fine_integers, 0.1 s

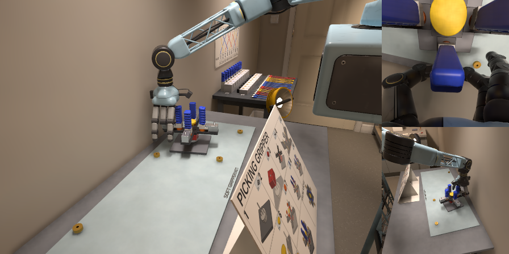R 686 -214 93, 0 0 -100, -30 95 0, 21, tips 0 -25 157, 30 95 177, 0 19 160, -30 94 177. Camera 173 515 505, 44 -79 -43, -88 -47 -4
68606,-21437,9305,4737,-31018,58,2121,0,-2512,15740,3034,9476,17657,0,1940,15965,-3034,9418,17672

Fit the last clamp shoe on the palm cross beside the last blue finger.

68615,-21452,9188,4739,-31020,61,650,0,-2056,15556,3034,9467,17664,0,1188,15647,-3034,9409,17679
